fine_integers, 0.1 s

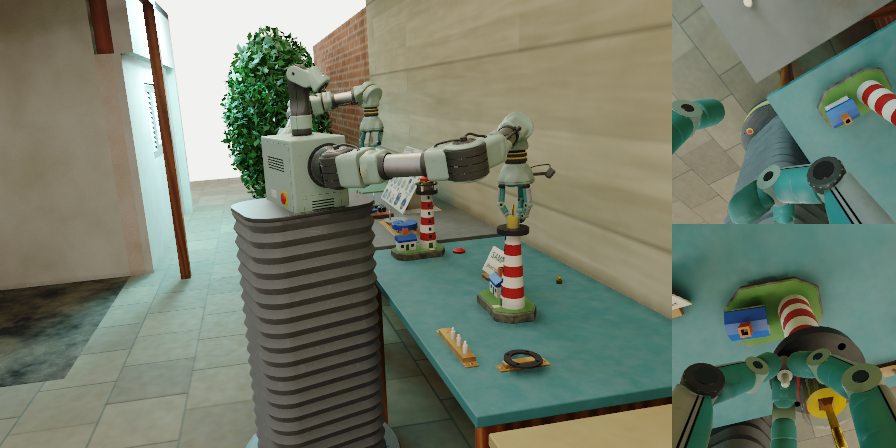R 468 -428 274, 0 -4 -100, -87 -49 2, 6, tips 0 -11 146, 10 6 146, -9 5 147. L 474 401 387, -1 0 -100, 96 -28 -1, 76, tips 0 -26 106, 49 -28 147, -49 -28 146. Base. Camera -572 -1572 643, 39 89 -23, 91 -41 -7
46799,-42807,27393,26817,-15684,379,614,0,-1106,14618,1047,561,14597,-893,507,14656,47367,40059,38682,-25129,-18797,81,7647,0,-2625,10641,4875,-2751,14665,-4895,-2818,14636,0,0,0

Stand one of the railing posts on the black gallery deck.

46797,-42825,27392,26815,-15684,380,662,0,-1206,14618,1147,661,14597,-993,607,14656,47367,40052,38682,-25133,-18798,78,7654,0,-2621,10386,4857,-2750,14663,-4876,-2817,14634,11,7,1
